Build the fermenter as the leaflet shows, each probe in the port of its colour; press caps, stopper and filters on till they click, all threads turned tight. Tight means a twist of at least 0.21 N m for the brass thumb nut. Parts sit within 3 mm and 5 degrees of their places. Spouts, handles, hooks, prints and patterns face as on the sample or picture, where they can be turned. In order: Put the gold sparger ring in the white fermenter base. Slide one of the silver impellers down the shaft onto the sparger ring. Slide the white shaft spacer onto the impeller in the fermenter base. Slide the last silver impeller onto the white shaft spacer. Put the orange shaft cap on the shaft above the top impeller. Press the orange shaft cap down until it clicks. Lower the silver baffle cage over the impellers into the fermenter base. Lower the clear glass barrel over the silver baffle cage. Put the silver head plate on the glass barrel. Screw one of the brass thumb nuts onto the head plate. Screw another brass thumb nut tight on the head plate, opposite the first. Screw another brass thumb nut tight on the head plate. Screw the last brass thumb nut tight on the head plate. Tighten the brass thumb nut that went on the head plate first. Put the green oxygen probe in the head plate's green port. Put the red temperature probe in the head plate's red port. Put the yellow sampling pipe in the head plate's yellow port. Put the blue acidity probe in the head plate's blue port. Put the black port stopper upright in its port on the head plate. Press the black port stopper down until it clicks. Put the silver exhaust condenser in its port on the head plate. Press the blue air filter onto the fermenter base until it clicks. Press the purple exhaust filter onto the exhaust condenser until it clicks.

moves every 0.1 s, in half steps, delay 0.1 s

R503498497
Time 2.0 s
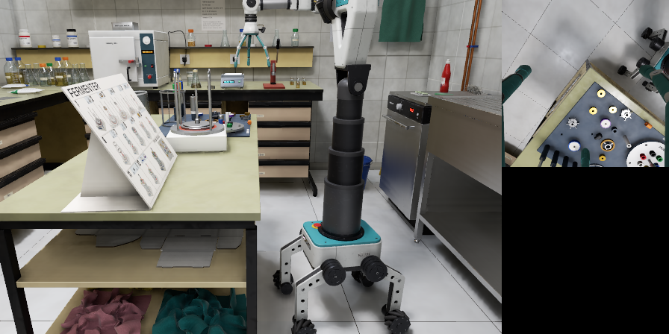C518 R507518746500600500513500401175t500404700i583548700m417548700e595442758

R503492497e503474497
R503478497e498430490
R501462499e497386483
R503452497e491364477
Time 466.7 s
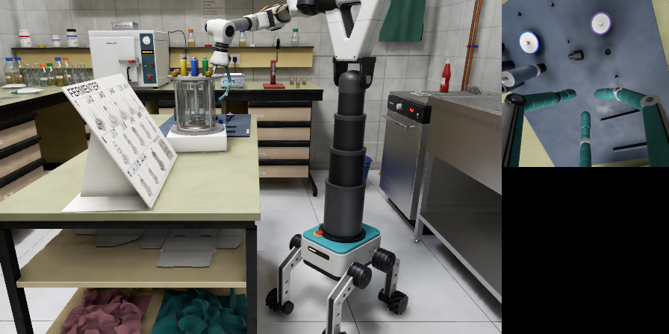C518 R465553677482598503554513417033t500477699i520512699m480512700e536463737

R508566586493548507500
R506548556496532504500
R503526528
hold
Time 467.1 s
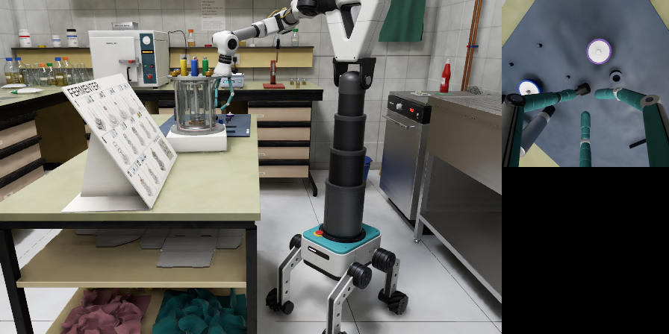C518 R466564691480598504529510405033t500477699i520512699m480512700e549467740

R501502501500502500500
hold
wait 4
R497496497
hold
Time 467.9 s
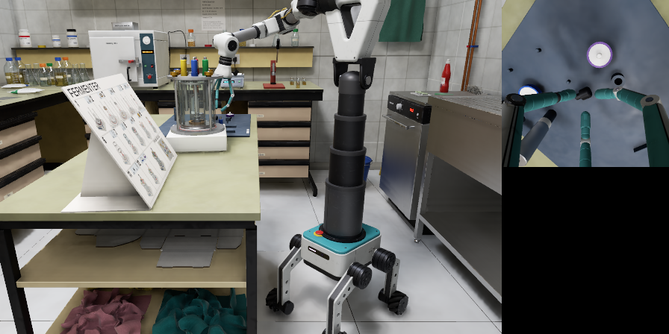C518 R466565692480598504528510404033t500477699i520512699m480512700e549467740

hold
R500498497
hold
hold
R501512496501504501500
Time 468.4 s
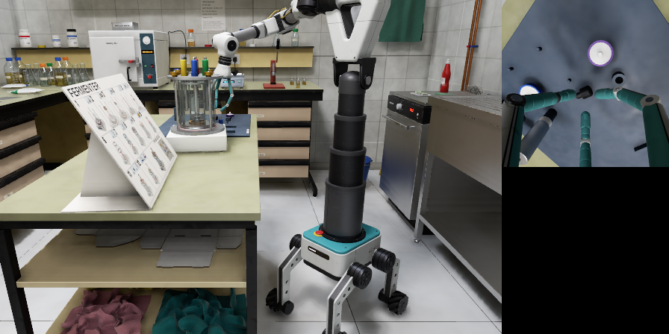C518 R466565692480598504528510404033t500477699i520512699m480512700e549467740

R501526496501506501500
R500544494500506500500e483512495
R500550494500506500500e482516493
R501546496
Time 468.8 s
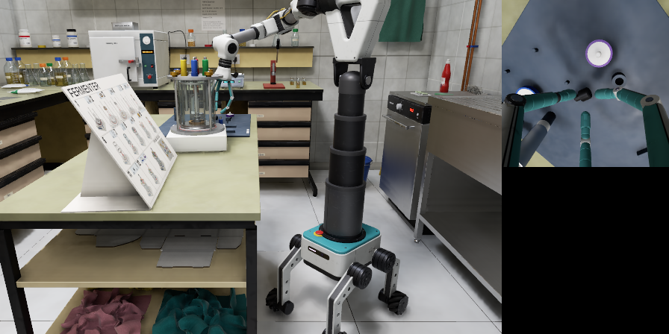C518 R466568691480598505525511404033t500477699i520512699m480512700e547467739

R501534496
R503520497
hold
hold
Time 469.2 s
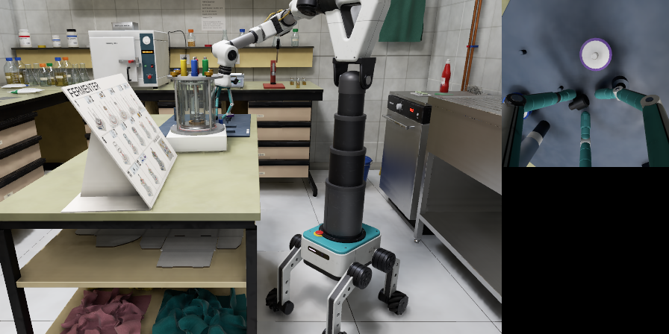C518 R466575691480598506524511403033t500477699i520512699m480512700e545469738

R501498499t500502501i498499501m503498500
Rt500504501i496498501m504497500
Rt500504500i496498500m505497500
Rt500506500i495497500m505497500
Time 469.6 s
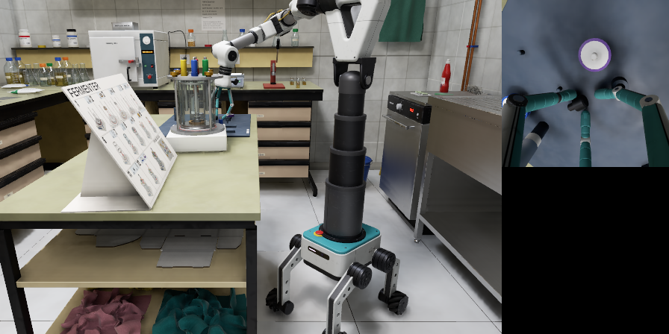C518 R466575691480598506524510403030t500479700i519511700m482510700e545469738

Rt500506500i495497500m505497500
Rt500501500m500499500
Rt500499499i495497500
Ri495497500
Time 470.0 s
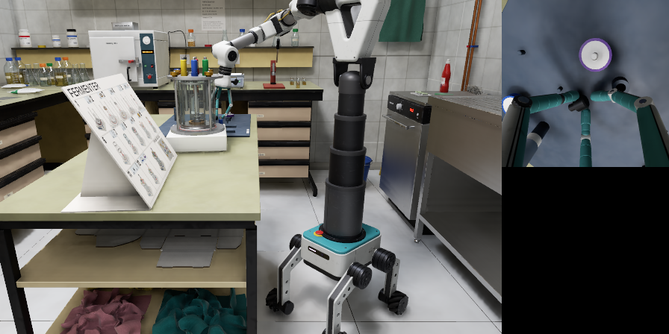C518 R466575691480598506524511403021t500482700i513507700m485510700e545469738

Ri495497499
Ri495497500
Ri495497500
hold
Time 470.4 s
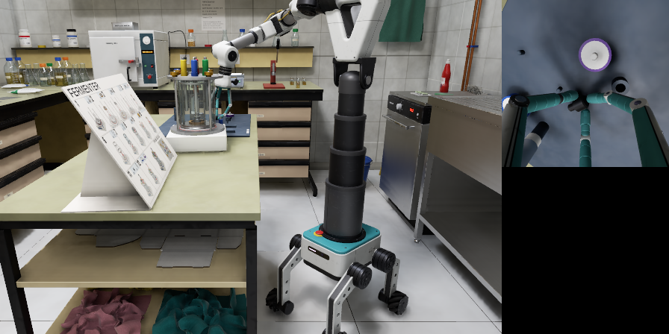C518 R466575691480598506524510403018t500481699i507504699m484509700e545469738

Rt500502500i498499499m504498499
Rt500506498i494497497m510495497
Rt500509498i492495496m512494496
hold
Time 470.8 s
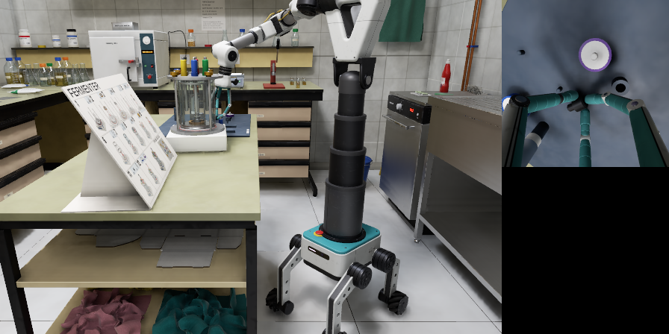C518 R466575691480598506524510403015t500481699i505503699m485509700e545469738

Rt500508498i491495496m510493496
Rm510492496
Ri490495496
hold
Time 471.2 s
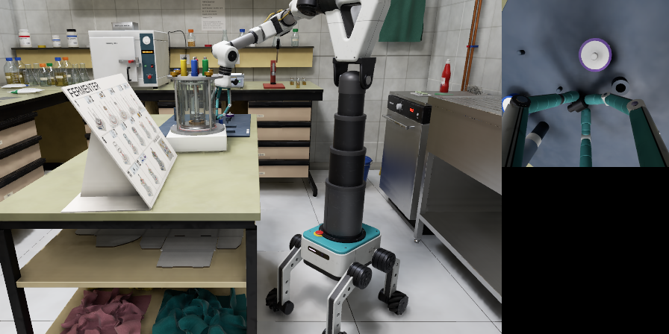C518 R466575691480598506524510403013t500483699i504502699m486509699e545469738

Rt500508497m510492496
R503494497501498499500i490494496m511491496
R503486497507494496500t500509497
R504478493517486491500
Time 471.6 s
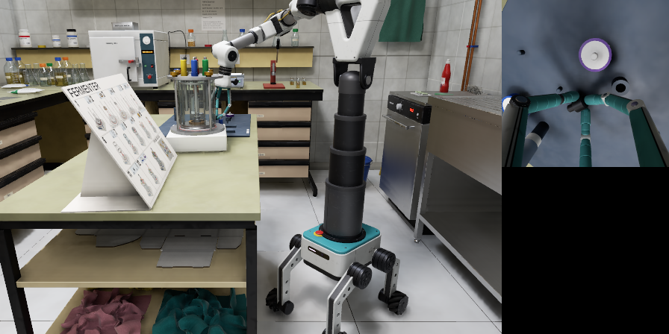C518 R466575691480598506524511403013t500483699i504502699m486508699e545469738

R505474489529474481500m512491495
R510474484541464473500i490494495
R510474481546458467500t500510497m513491495e356442447
R510478481549458461500e343436431
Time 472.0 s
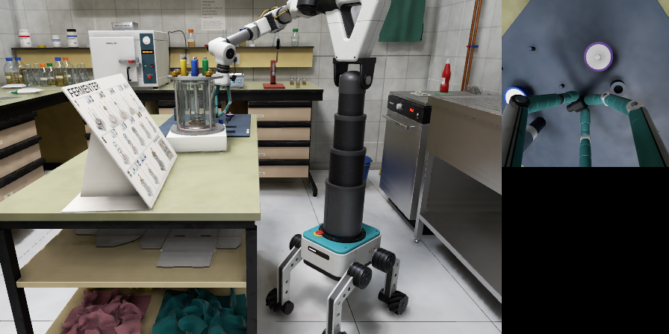C518 R467572691487598516536520409012t500483699i504502699m486508699e535464736

R512482481547456457500i489494495m513490495
R515486479546458453500
R514486480545458451500t500511497
R514486483542460448500
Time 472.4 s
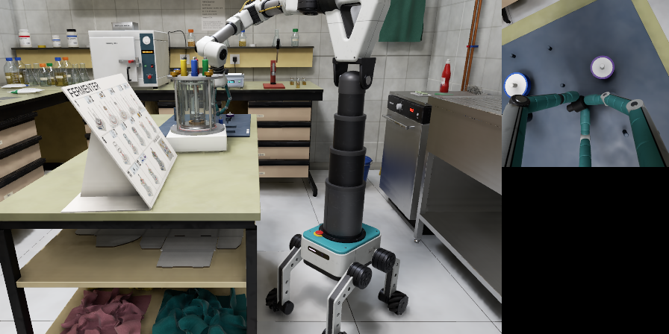C518 R470569690502592540563530428012t500483699i503502699m486508699e511456725

R515488484539462446500
R515490484537464444500
R515492484537466441500
R515494484534470439500
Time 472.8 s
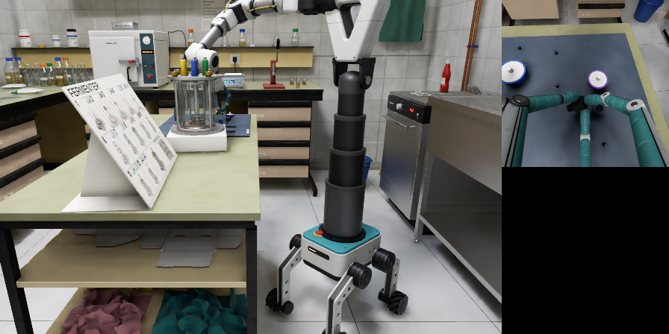C518 R472566688516577561584522451012t500483699i503502699m486508700e493456708

R515494484534472436500
R514496486532476436500
R517498488530478435500
R517502488529480433500
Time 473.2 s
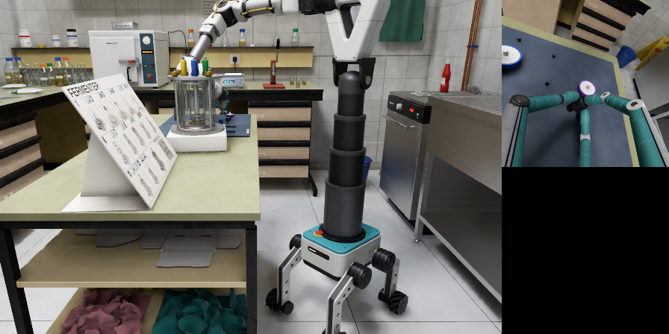C518 R475564687528556578595497468012t500483699i503502699m486508700e481461689

R517504488526484433500
R515508490522488443500i489493495m514489494
R513512493516492457500
R510512496510496473500
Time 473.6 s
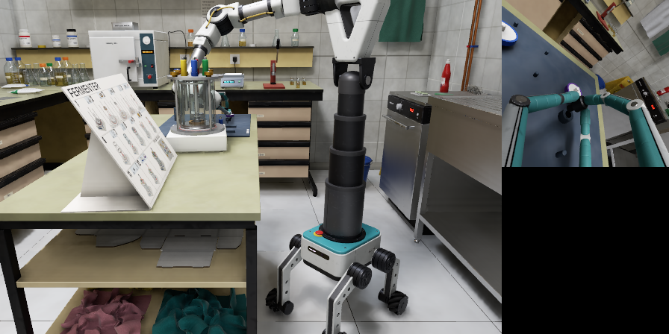C518 R478563686536531588591467474012t500483699i503502699m486508699e476470672

hold
hold
hold
hold
